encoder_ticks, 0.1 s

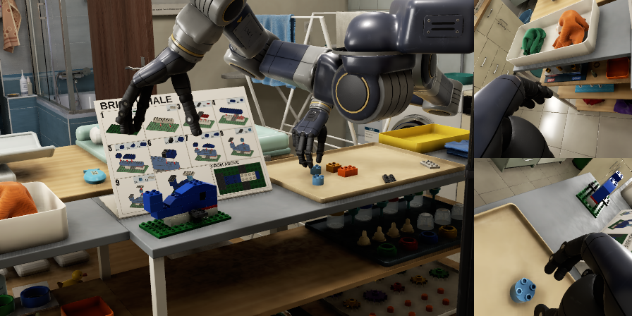R joints 97 68 -87 101 104 -85 -73, 341 -343 68, 0 0 -100, 27 96 0, 38, tips 15 20 124, 24 73 125, 6 73 125, -10 40 66, -22 39 59. L joints -25 101 60 115 -75 -112 -83, 400 332 292, 0 0 -100, -100 0 0, 96, tips 15 12 123, 21 -106 124, 4 -106 125, -13 -107 122, -28 -104 102. Torso joints 578. Base. Camera -101 1174 487, 39 -89 -25, -92 -40 -3
3152,2817,1059,3192,3226,1079,1223,38,15,20,124,24,73,125,6,73,125,-10,40,66,-22,39,59,1769,3200,2727,3354,1200,776,1106,96,15,12,123,21,-106,124,4,-106,125,-13,-107,122,-28,-104,102,578,0,0,2048

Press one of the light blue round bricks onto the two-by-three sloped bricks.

3151,2817,1059,3192,3226,1080,1224,38,15,19,124,24,73,125,6,73,125,-10,40,66,-21,38,59,1769,3200,2727,3354,1200,776,1106,96,15,12,123,21,-106,124,4,-106,125,-13,-107,122,-28,-104,102,578,0,0,2048
